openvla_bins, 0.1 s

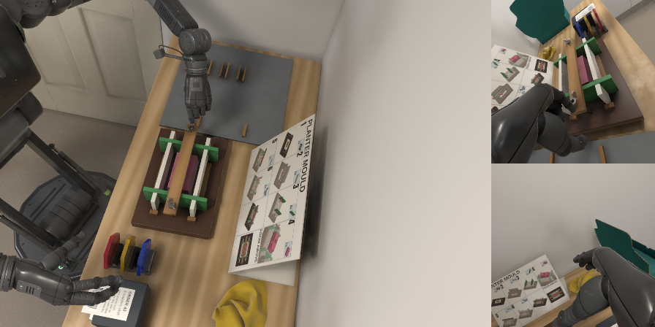R -278 180 748, 60 -25 76, 68 65 -32, 96, tips 15 -12 123, 21 106 124, 4 106 125, -13 107 122, -28 104 102. L -165 -156 1229, -10 48 87, -10 -88 47, 27, tips 15 -17 125, 16 -75 125, 6 -43 74, -10 -41 66, -22 -39 59. Base. Camera 1151, 10 -48 -87

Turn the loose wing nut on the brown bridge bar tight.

128 128 128 128 128 128 255 128 128 128 128 128 128 128 128 128 128 128 128 128 128 128 131 133 126 128 128 128 71 128 128 128 128 128 128 128 128 128 128 128 128 128 128 128 128 128 128
